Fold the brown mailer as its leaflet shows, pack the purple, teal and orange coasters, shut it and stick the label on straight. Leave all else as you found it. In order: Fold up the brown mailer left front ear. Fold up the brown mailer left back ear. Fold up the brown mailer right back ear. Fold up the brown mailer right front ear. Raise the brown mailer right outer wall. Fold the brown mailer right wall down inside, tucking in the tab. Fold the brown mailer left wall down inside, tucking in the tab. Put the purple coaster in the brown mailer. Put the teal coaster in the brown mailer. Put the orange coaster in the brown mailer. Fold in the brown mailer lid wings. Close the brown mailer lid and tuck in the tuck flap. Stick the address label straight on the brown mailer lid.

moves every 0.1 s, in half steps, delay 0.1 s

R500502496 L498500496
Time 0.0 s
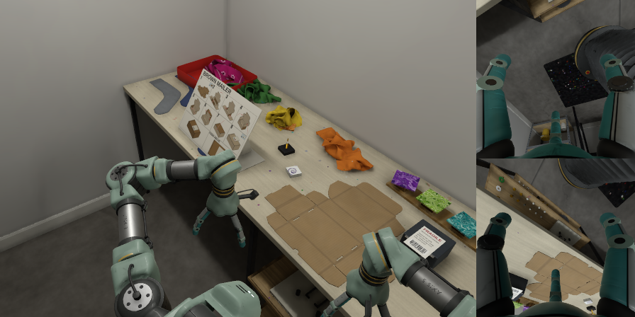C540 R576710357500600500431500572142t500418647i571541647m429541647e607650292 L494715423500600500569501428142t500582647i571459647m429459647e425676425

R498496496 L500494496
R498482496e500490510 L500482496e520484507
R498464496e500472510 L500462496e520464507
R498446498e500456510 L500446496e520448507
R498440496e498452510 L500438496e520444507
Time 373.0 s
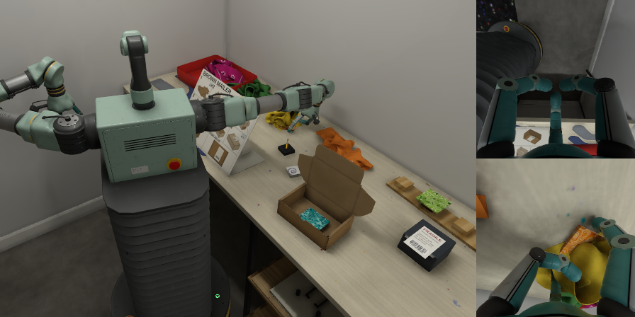C540 R579748608467594510410465528094t500527598i559535647m441534647e560673544 L340707535500600500407500537014t500515633i513493632m487493632e289660485

Rt500501502i487492501m514492501
Ri488493500m515491500
Ri485491500m517490500
Rt500499498i483491500
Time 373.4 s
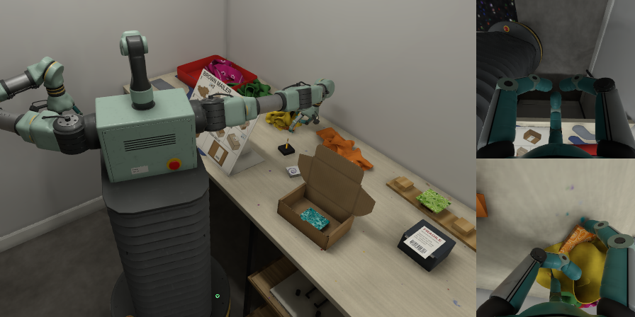C540 R579748608467594510410465528080t500528600i551528647m449528647e560673544 L340707535500600500407500537014t500515633i513493632m487493632e289660485

Ri483493500m516493500
Rt500499498
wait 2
R501500484500502498500
R505500474500506498500
R511500458498512496500
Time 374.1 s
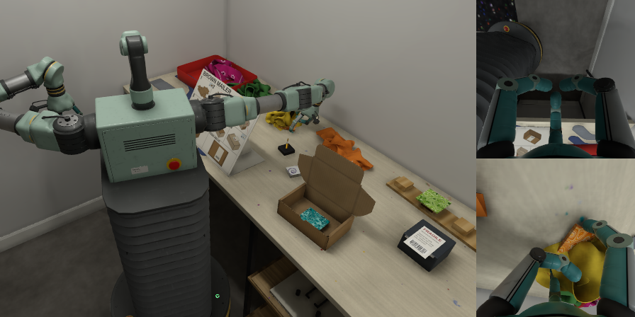C540 R578748608466594510411465528078t500527598i550526647m449526647e560673543 L340707535500600500407500537014t500515633i513493632m487493632e289660485

R514500446498516496500
R518500433496522492500
R521498423496526490500
R523498417493528484500
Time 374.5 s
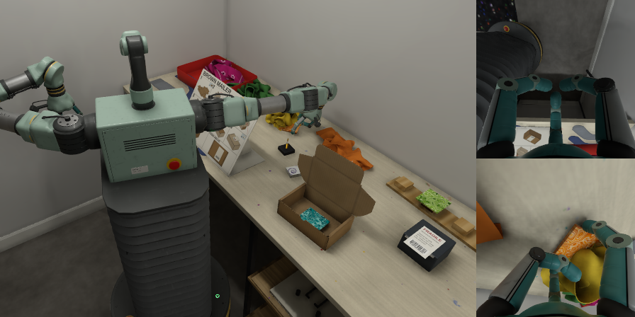C540 R581747601469594512413467536078t500527598i549526648m449526647e565669534 L340707535500600500407500537014t500515633i513493632m487493632e289660485

R523496415491528482500
R519496425489524482500e516482451
R516496435489522484500
R512496450490516486500
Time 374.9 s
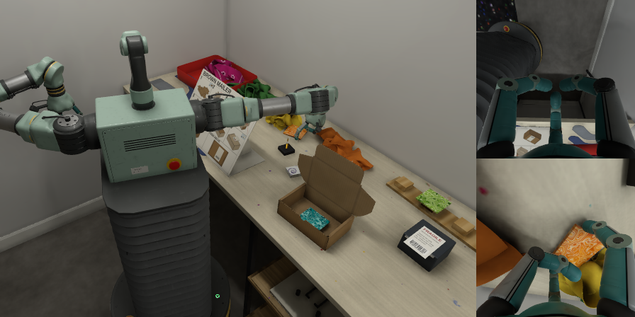C540 R585747589479597513417475550078t500527598i549527648m448525647e570662519 L340707535500600500407500537014t500515633i513493632m487493632e289660485

R509498462492512488500
R503498476
hold
hold
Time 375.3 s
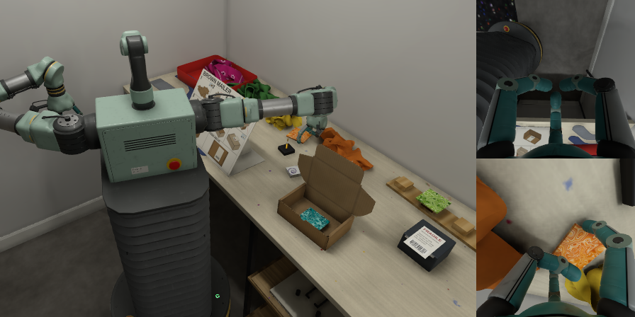C540 R588746581488599509421485559077t500527598i549526648m449525647e571660513 L340707535500600500407500537014t500515633i513493632m487493632e289660485

hold
Rt500501503i488496500m512497500
R498500496500500498500t500500501i496499500m504499500
Rt500499500i501500500m499500500
Rt500497499i502501500m498501500
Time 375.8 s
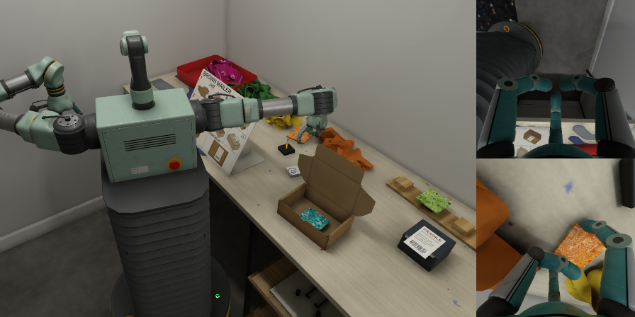C540 R588746581489599509421486559078t500527599i550526647m448524647e571659513 L340707535500600500407500537014t500515633i513493632m487493632e289660485

Rt500496500i503502500m498502500
Rt500496501i504502500m497503500
Rt500475521i512508500m491509500
Rt500459529i521515498m484513499
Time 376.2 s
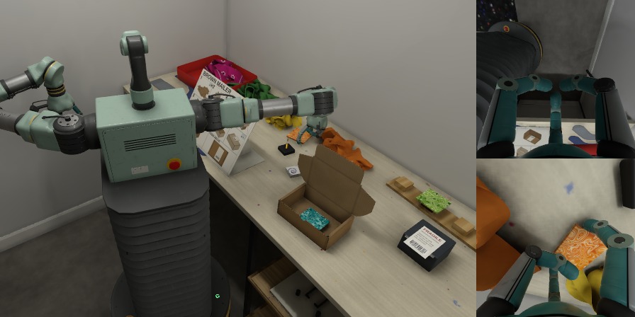C540 R588746580489599509421486559079t500523600i552528647m445527647e571659512 L340707535500600500407500537014t500515633i513493632m487493632e289660485

Rt500453537i523516497m485512500
Rt500441530i512509498m491508499
Rt500452520i501501500
Rt500462507
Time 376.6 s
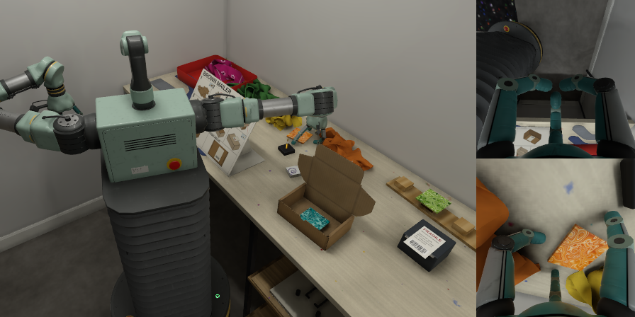C540 R588746581489599509421486559116t500471642i575543645m429540647e571659513 L340707535500600500407500537014t500515633i513493632m487493632e289660485

Rt500461502
Rt500460498
Rt500460496
Rt500462495
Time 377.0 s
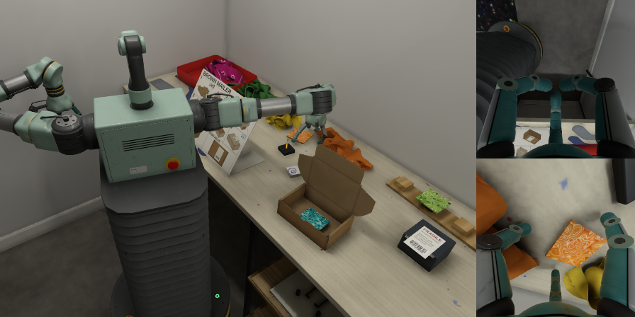C540 R587744582490599508421487559130t500445646i571541647m429541647e571659513 L340707535500600500407500537014t500515633i513493632m487493632e289660485

Rt500469494i499499500
Rt500479495i497498500m502499500
Rt500492498i495497500m504498500
Rt500502501i495497500m505497500
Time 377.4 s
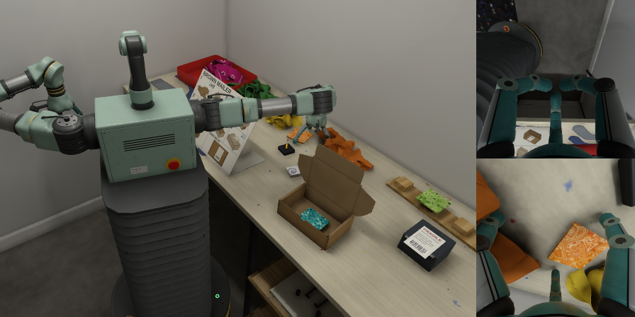C540 R588745581492599507420489560142t500411640i569540647m430540647e571659513 L340707535500600500407500537014t500515633i513493632m487493632e289660486

Rt500506503i495497500m506497500
Rt500511504i495497500m506497500
Rt500516506i494497500m506497500
Rt500520506i495497500m505497500
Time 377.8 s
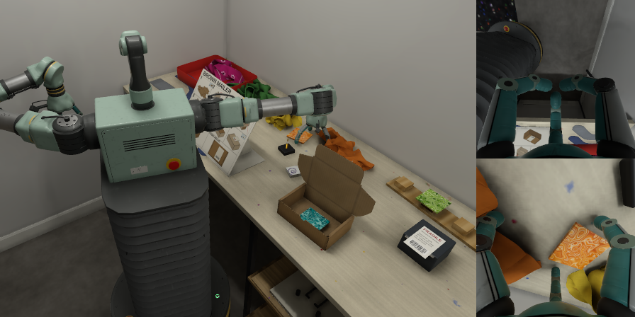C540 R589745581492599507420490560141t500411641i563536647m437537647e571659513 L340707535500600500407500537014t500515633i513493632m487493632e289660485

Rt500523506
Rt500526505
Rt500529504
Rt500528504
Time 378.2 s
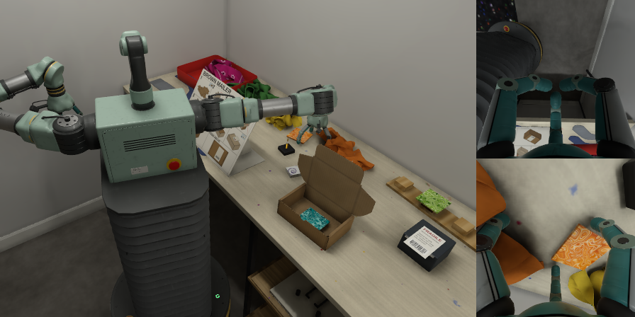C540 R590745580493600507420491560128t500420643i558534647m442534647e571659513 L340707535500600500407500537014t500515633i513493632m487493632e289660485

Rt500526504
Rt500522503
Rt500522503
Rt500522502
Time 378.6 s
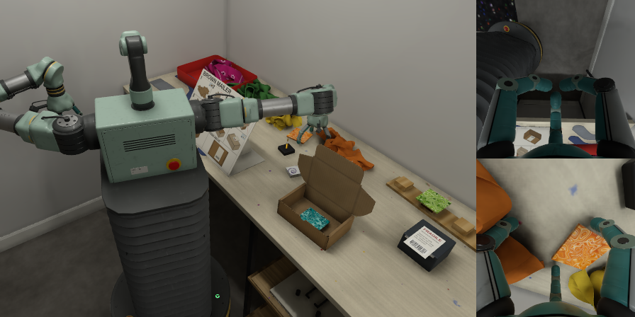C540 R590745580494600506420491560121t500430645i558534647m442534647e571659513 L340707535500600500407500537014t500515633i513493632m487493632e289660485

Rt500521502
Rt500521502
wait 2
R484512503
R484496503t500518502
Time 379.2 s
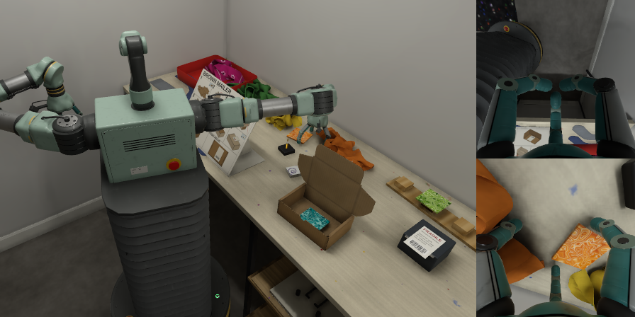C540 R590744580494600506421491560118t500435646i558534647m442534647e571659513 L340707535500600500407500537014t500515633i513493632m487493632e289660485

R482478505t500517502
R478462509502500506500t500511501
R472452513500500500500t500494500
R459454523496500494500t500485499
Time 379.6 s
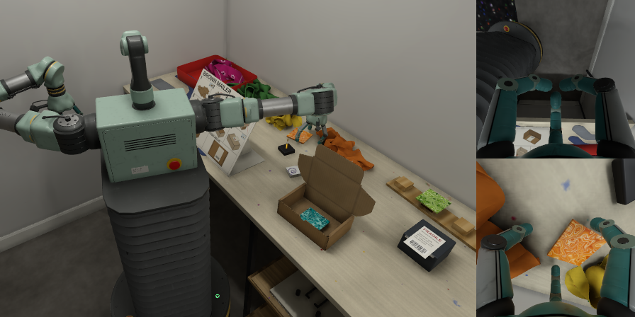C540 R588742581491599507420488559107t500451648i558534647m442534647e571658512 L340707536500600500407500537014t500515633i513493632m487493632e289660485

R449464530492500490500t500484499
R445470536490500488500
R447476536490500488500t500495499
R465482523494500492500
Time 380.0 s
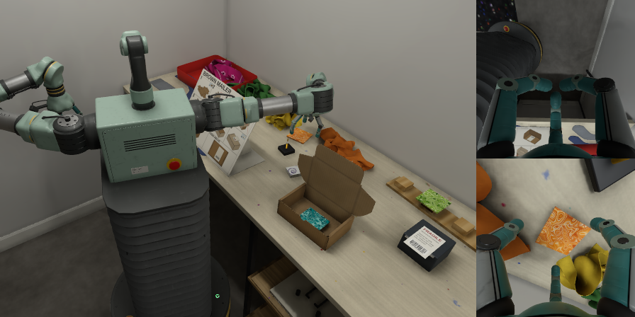C540 R580735586496600503420495560117t500435647i558534647m442534647e571657515 L340707535500600500407500537014t500515633i513493632m487493632e289660485

R482490509
R496494498500500498500
R498498496
hold
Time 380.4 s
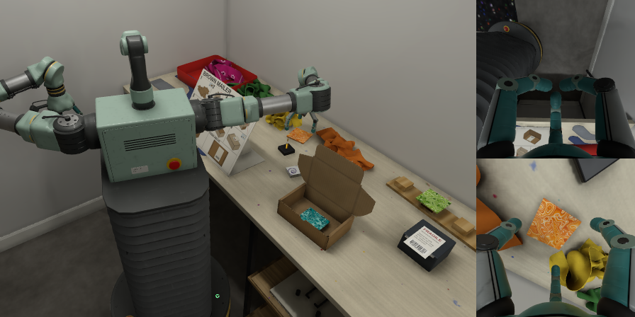C540 R576733590500600500420500560118t500434647i558534647m442534647e570658518 L340707535500600500407500537014t500515633i513493632m487493632e289660485

hold
hold
R502522496500502500500
R508546494
R508560492
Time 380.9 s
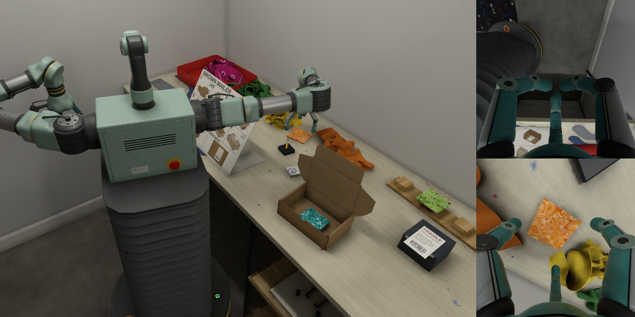C540 R576733590500600500420500560118t500434647i558534647m442534647e570658518 L340707535500600500407500537014t500515633i513493632m487493632e289660485

R506552494500502500500
R500540496
R498528496
R496516496
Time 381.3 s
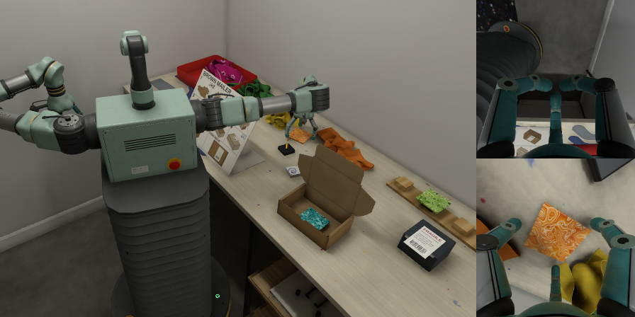C540 R578743589500600500421500561118t500434647i558534647m442534647e570660521 L340707535500600500407500537014t500515633i513493632m487493632e289660485

R498506496
hold
hold
Rt500509500i493496500m507496500
Rt500513500i490494500m510494500
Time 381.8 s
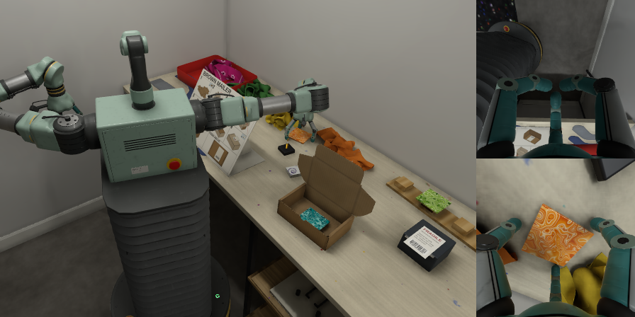C540 R578746589500600500421500561118t500434647i558534647m442534647e570660521 L340707535500600500407500537014t500515633i513493632m487493632e289660485

Rm510494500
Ri490494500m510494500
Ri500501500m499501500
Rt500502500m499501500
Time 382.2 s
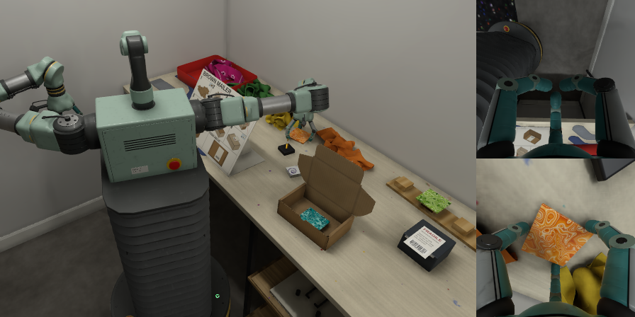C540 R578745589500600500421500561099t500446647i552529647m449529647e570660521 L340707535500600500407500537014t500515633i513493632m487493632e289660485

Rt500493500i498500500m502500500
R498500498t500499500i490495500m510495500
Rt500505500i483490500m517491500
Rt500512500i479488499m521488499
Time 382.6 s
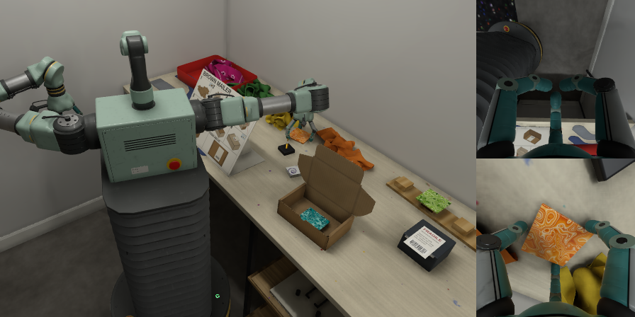C540 R578745589500600500421500561102t500443647i552529646m448529646e570660521 L340707535500600500407500537014t500515633i513493632m487493632e289660485

Rm520490499
Ri480491499
hold
hold
hold
Ri480492498m520492498
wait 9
Ri479493499m521493499
hold
hold
R500476496
R502450494500498500500
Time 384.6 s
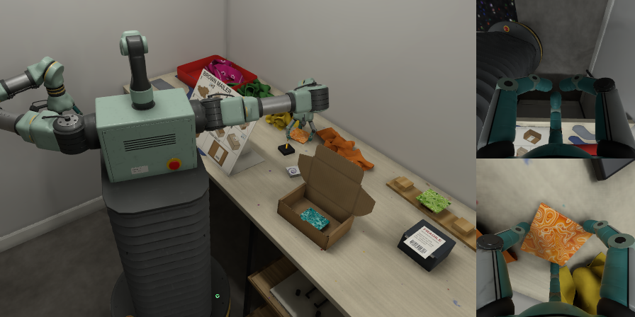C540 R578745589500600500421500561096t500447647i550527647m450527647e570661521 L340707535500600500407500537014t500515633i513493632m487493632e289660485

R504410486500492500500
R505384476500484500500e505488478
R503368466500476498500e505482470
R499368460500468496500e503474468
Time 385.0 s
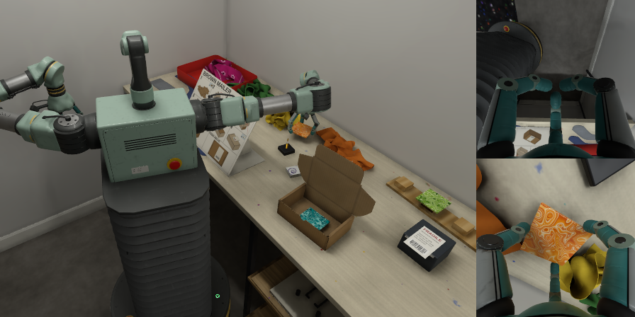C540 R579733588500600500418500558096t500447647i550527647m450527647e570657517 L340707536500600500407500537014t500515633i513493632m487493632e289660485

R494380454500460496500e501466470
R488394452500456494500
R482410449500454494500
R480420447500454492500
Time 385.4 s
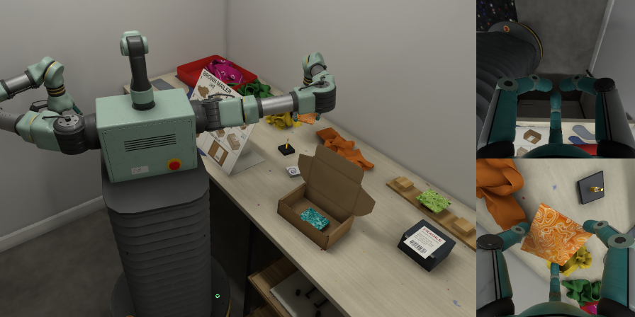C540 R578714582502600500409502542096t500447647i550527647m450527647e571651508 L340707535500600500407500537014t500515633i513493632m487493632e289660485

R480426445498452492500
R478426447498452492500i478494498m521494498
R478426447498452492500
R478426447500454492500
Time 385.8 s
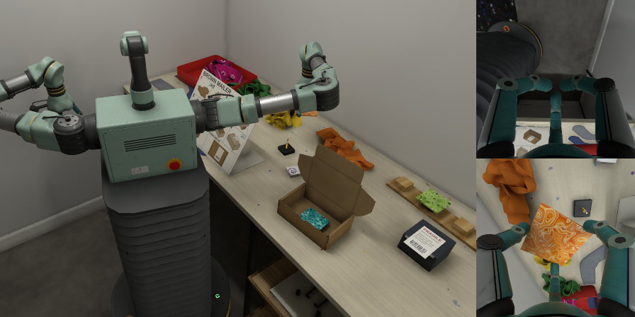C540 R575700573507600501401506514096t500447647i550527647m450527647e570642498 L340707535500600500407500537014t500515633i513493632m487493632e289660485

R480426445500454492500t500507499e487464464
R480428447500454492500
R480428447500452492500
R478428447500452492500
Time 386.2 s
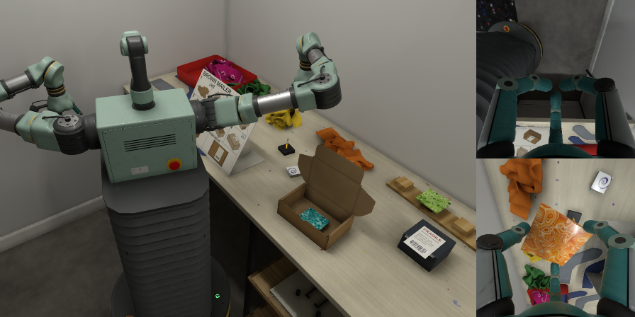C540 R572686563512599504402512482096t500447647i550527647m450527647e567635488 L340707535500600500407500537014t500515633i513493632m487493632e289660485

R478426447500454492500
R480430449500456494500
R485450463500470496500
hold
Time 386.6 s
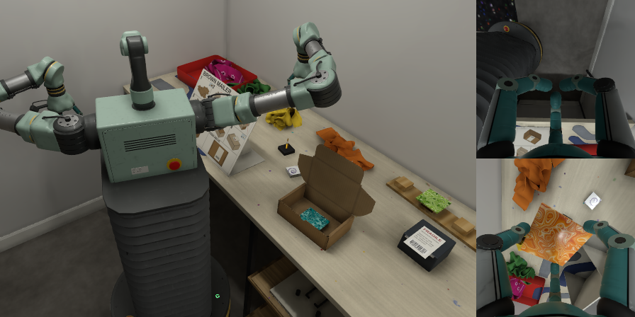C540 R569675555515599508411517458096t500447647i550527647m450527647e562627478 L340707535500600500407500537014t500515633i513493632m487493632e289660485

hold
hold
hold
R498498496500500500500m522495499 B499500499
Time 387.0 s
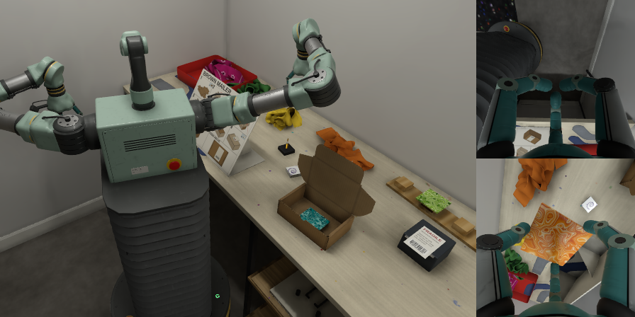C540 R567670553515598509415517450096t500447647i550527647m450527647e561626476 L340707536500600500407500537014t500515633i513493632m487493632e289660485

B493502492
B481505480
Rm522494498 B466509464
B453513450
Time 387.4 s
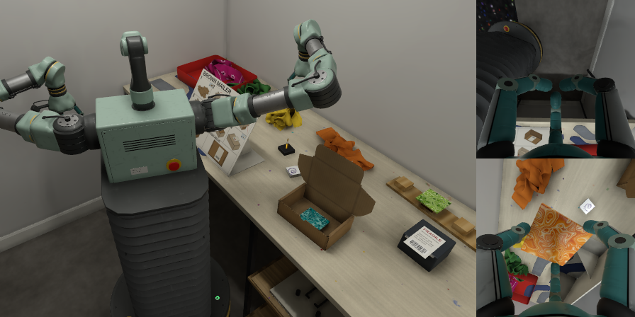C540 R569671548515599508414517451096t500447647i550527647m450528647e561626470 L342707536500600500408500539014t500515633i513493632m487493632e290660485

B444517440
Rt500506500i479494499 B438519434
B437520432
B439519433
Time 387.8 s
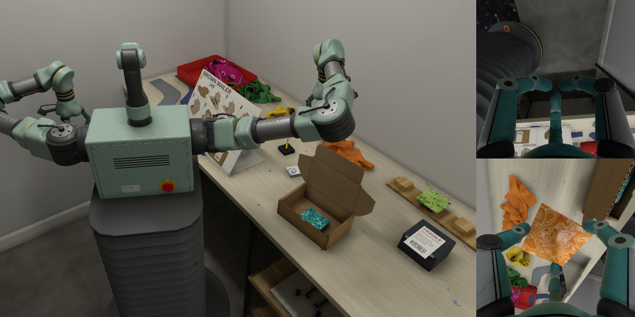C540 R580670501516599507408517465096t500447647i550527647m450528647e559626427 L353706525500600501415500553014t500515633i513493632m487493632e293660485

Ri478494498 B445517439
B453514449
B465510463
B479505478
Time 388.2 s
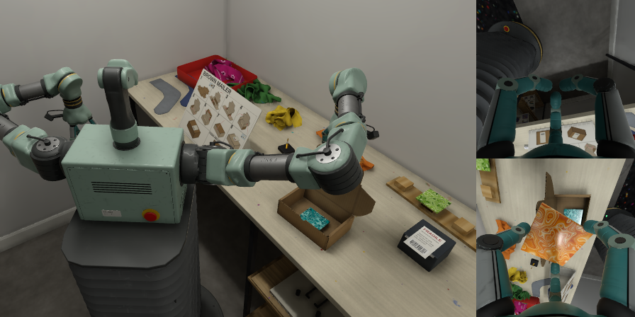C540 R582670458517598504404517480096t500447647i550528647m450528647e550626384 L362707516500600500424500565014t500515633i513493632m487493632e298660485

B492500489
B496494490
B493487480
R500498490500500500500 B486480467
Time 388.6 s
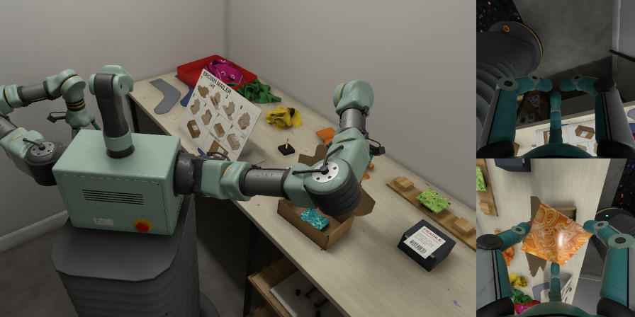C540 R583670441517598502403517486096t500447647i550528647m450528647e548626373 L366707513500600500428500570014t500515633i513493632m487493632e300660486

B480473455
B475467445
B471461435
Ri478495498 B468457427
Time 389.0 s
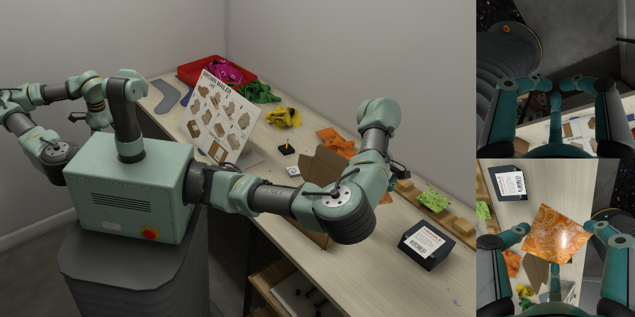C540 R592670420517598501402517495096t500447647i550528647m450528647e550626351 L383707512500600500435500576014t500515633i513493632m487493632e318660492

B466453421
B464452417
B461451413
B460451413
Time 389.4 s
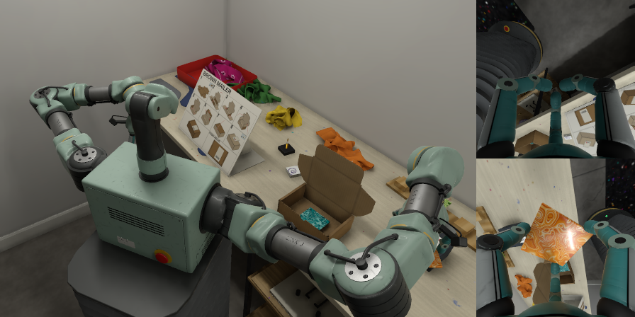C540 R605670373517598497403517515096t500447647i550528647m450528647e550626311 L419707505500600500452500588014t500515633i513493632m487493632e353660498

B462451416
B464453420
B467456426
B471460433
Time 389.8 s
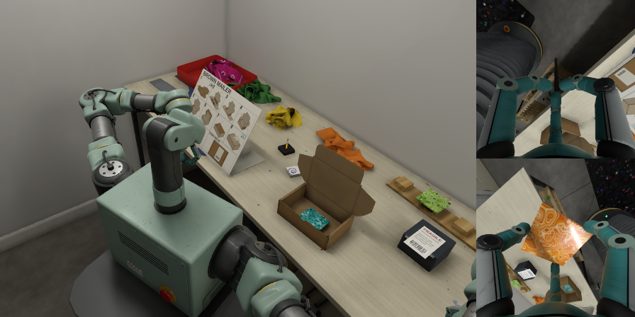C540 R606670306516599494410517540096t500447647i550528647m450528647e537626268 L461706482500600501477499597014t500515633i513493632m487493632e391659496

Rm522495498 B476465441
B480471451
B484477462
Rt500505499 B489484474
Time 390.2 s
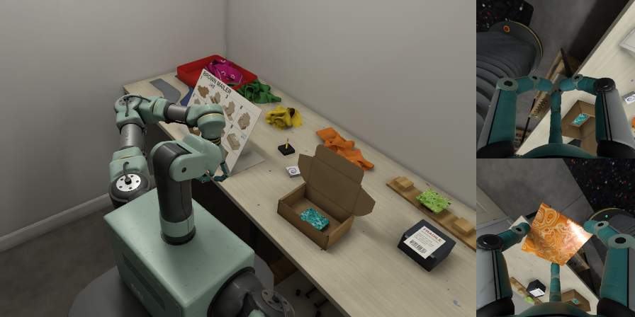C540 R598670266514599491418517555096t500448647i550528647m450528647e524626239 L485707465500600500493500600014t500515633i513493632m487493632e418659489

B494492487
hold
Rt500505500
R496498502
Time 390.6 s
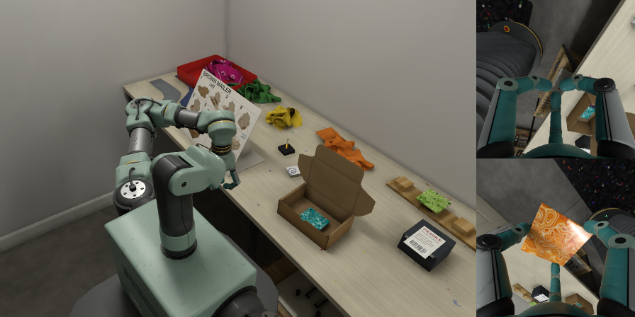C540 R594670254514599490421517559096t500448646i550528647m450528647e520626231 L491706458500600500498500600014t500515633i513493632m487493632e426659486

hold
hold
hold
hold
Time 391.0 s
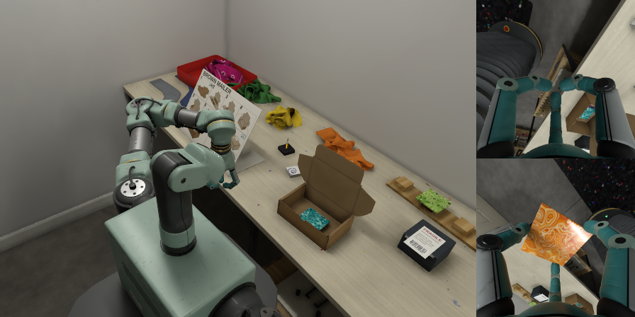C540 R594670256514599490421517559096t500447647i550528647m450528647e520626232 L491707459500600500498500600014t500515633i513493632m487493632e426659486

hold
R496500502
Lt500504504i504498504m496497504
Lt500520512i519489513m482489513
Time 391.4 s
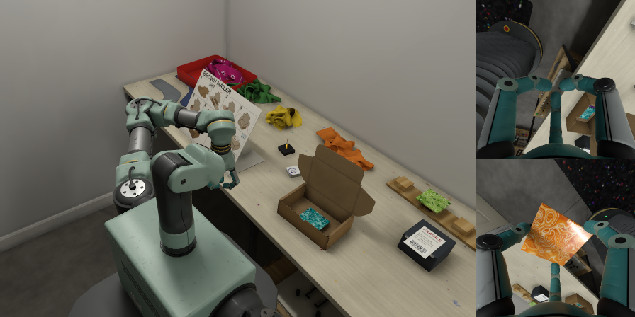C540 R594670256514599490421517559096t500447647i550528647m450528647e520626232 L491707459500600500498500600014t500515633i513493632m487493632e426659486

Lt500543516i540477517m461477517
Rt500504500 Lt500555510i551471510m450471510
Lt500546502
Lt500528497i524486496m476486496
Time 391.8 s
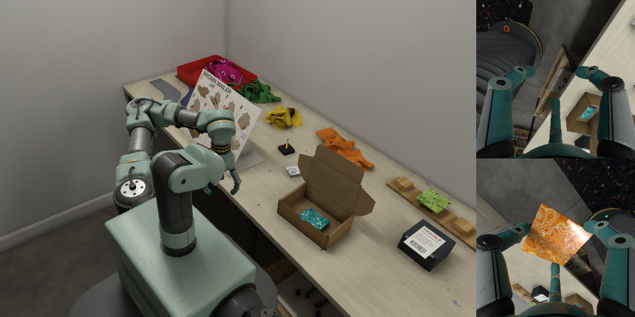C540 R594670256514599490421517559096t500447647i550528647m450528647e520626232 L491707459500600500498500600092t500554649i547473650m453473650e426659486

Li510494497
hold
Lm498499500
hold
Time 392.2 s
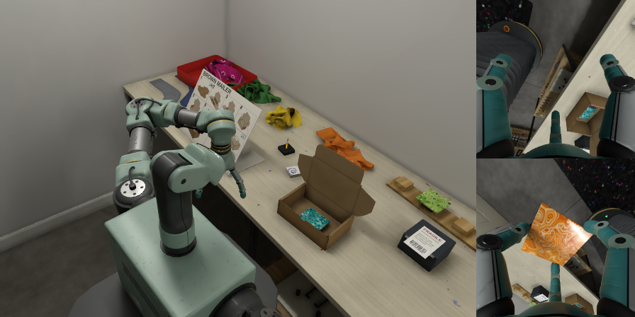C540 R594670256514599490421517559096t500447647i550528647m450528647e520626232 L491707459500600500498500600142t500582646i571459647m429459646e426659486

R500508508500498500500 L502504502500498498500t500492500i495503500m506503500
R511532538502490500500 L518508513496492496500t500487500i489506500m511506500
R522560569502480500500 L533514525492486494500t500488500
R529578591502474500500i477495498 L545518534490482492500t500491500i490505500m509506500
R531584597502474498500 L549522536490480490500t500494500i490505500m510506500
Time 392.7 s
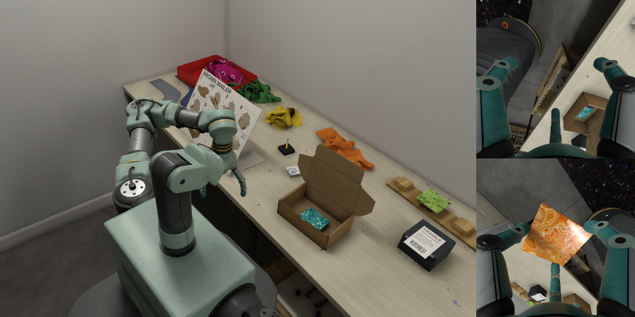C540 R596675261514599491418517555096t500447647i550528647m450528647e524629231 L494708461502600498494502600126t500571647i561465647m439464647e426660487

R529582597504474498500 L549520534490480490500t500495500i490506500m510506500
R527582595504474498500 L547520534490480490500t500495500i490506500m510505500
R527580595504474500500e621558528 L545518532490482490500t500494500i490506500m510506500
R525578599504474500500e625564536 L545520534490482490500t500493500i490506500m510506500
